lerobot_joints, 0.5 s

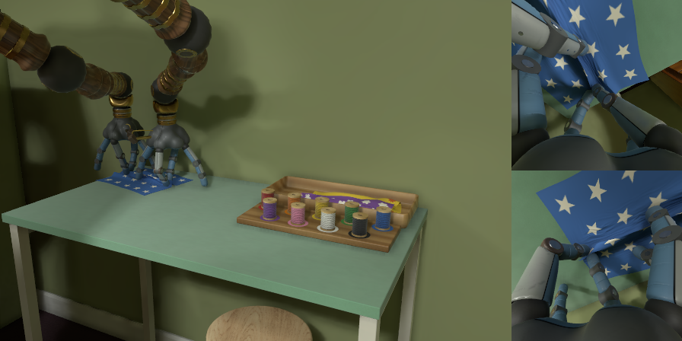R joints 3 69 -102 50 78 -66 44, 783 48 798, 4 0 -100, 99 15 4, 0, tips 0 -31 177, 115 0 177, 1 -13 172, -115 0 177. L joints -33 54 78 63 -53 -83 -20, 793 238 802, 1 0 -100, -99 -14 -1, 0, tips 0 0 179, 116 0 177, 1 -18 180, -115 0 177. Torso joints 438. Base. Camera -409 -848 1232, 86 43 -27, 45 -89 0
{"right_j1.pos": 3.2, "right_j2.pos": 69.1, "right_j3.pos": -102.2, "right_j4.pos": 50.4, "right_j5.pos": 78.4, "right_j6.pos": -65.7, "right_j7.pos": 43.7, "right_grip.pos": 0, "right_thumb_x.pos": 0.0, "right_thumb_y.pos": -31.2, "right_thumb_z.pos": 176.6, "right_index_x.pos": 115.0, "right_index_y.pos": -0.1, "right_index_z.pos": 177.1, "right_middle_x.pos": 0.6, "right_middle_y.pos": -12.6, "right_middle_z.pos": 172.1, "right_ring_x.pos": -115.3, "right_ring_y.pos": 0.0, "right_ring_z.pos": 177.0, "left_j1.pos": -33.1, "left_j2.pos": 54.2, "left_j3.pos": 78.0, "left_j4.pos": 63.0, "left_j5.pos": -52.7, "left_j6.pos": -82.5, "left_j7.pos": -20.0, "left_grip.pos": 0, "left_thumb_x.pos": 0.0, "left_thumb_y.pos": 0.3, "left_thumb_z.pos": 179.4, "left_index_x.pos": 115.6, "left_index_y.pos": 0.0, "left_index_z.pos": 176.8, "left_middle_x.pos": 0.6, "left_middle_y.pos": -17.9, "left_middle_z.pos": 180.2, "left_ring_x.pos": -115.2, "left_ring_y.pos": 0.0, "left_ring_z.pos": 177.0, "t1.pos": 437.6, "forward.pos": 0.0, "left.pos": 0.0, "turn_left.pos": 0.0}

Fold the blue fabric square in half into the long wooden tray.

{"right_j1.pos": 4.5, "right_j2.pos": 70.4, "right_j3.pos": -102.2, "right_j4.pos": 53.9, "right_j5.pos": 77.4, "right_j6.pos": -67.2, "right_j7.pos": 45.3, "right_grip.pos": 0, "right_thumb_x.pos": 0.0, "right_thumb_y.pos": -24.6, "right_thumb_z.pos": 173.9, "right_index_x.pos": 116.0, "right_index_y.pos": -0.1, "right_index_z.pos": 176.9, "right_middle_x.pos": 0.4, "right_middle_y.pos": -17.0, "right_middle_z.pos": 169.2, "right_ring_x.pos": -116.0, "right_ring_y.pos": 0.0, "right_ring_z.pos": 176.9, "left_j1.pos": -36.0, "left_j2.pos": 54.0, "left_j3.pos": 78.7, "left_j4.pos": 68.9, "left_j5.pos": -50.9, "left_j6.pos": -83.8, "left_j7.pos": -21.2, "left_grip.pos": 0, "left_thumb_x.pos": 0.0, "left_thumb_y.pos": -12.0, "left_thumb_z.pos": 172.8, "left_index_x.pos": 115.7, "left_index_y.pos": 0.0, "left_index_z.pos": 176.9, "left_middle_x.pos": 0.4, "left_middle_y.pos": 2.9, "left_middle_z.pos": 168.0, "left_ring_x.pos": -116.1, "left_ring_y.pos": 0.0, "left_ring_z.pos": 176.8, "t1.pos": 438.0, "forward.pos": 0.0, "left.pos": 0.0, "turn_left.pos": 0.0}
